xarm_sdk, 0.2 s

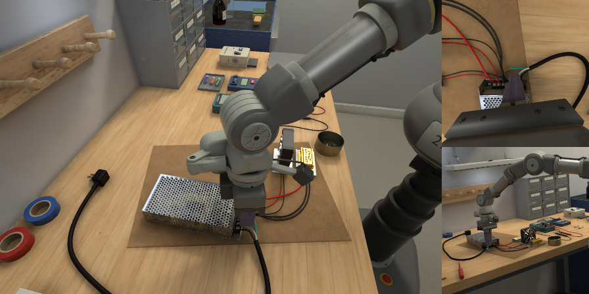R 664 -139 937, 1 11 -99, 53 84 9, 0. Camera 835 38 1360, -39 -61 -69, -84 55 -1
arm.set_servo_cartesian([663.5, -138.5, 937.2, 174.6, -2.9, 147.8])
arm.set_gripper_position(0)

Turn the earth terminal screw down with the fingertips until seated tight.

arm.set_servo_cartesian([670.2, -137.0, 936.3, 174.8, -2.9, 122.3])
